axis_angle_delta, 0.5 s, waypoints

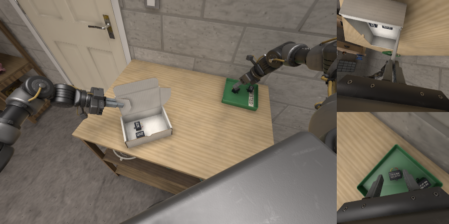R 552 -671 67, 42 8 -91, 19 -98 0, 54. L 598 -15 155, -13 -86 -49, 99 -15 1, 5. Base. Head -24 53. Camera 117 -31 665, 55 -25 -80, -41 -91 0

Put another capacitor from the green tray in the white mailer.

right position: 0.1 -0.3 -1.1; rotation: -0.87 -0.35 -0.34 0.2
left position: 0.0 0.0 -0.5; rotation: 0.88 0.46 0.05 0.7; gripper: 0.0
base: 0.0 0.0 0.0
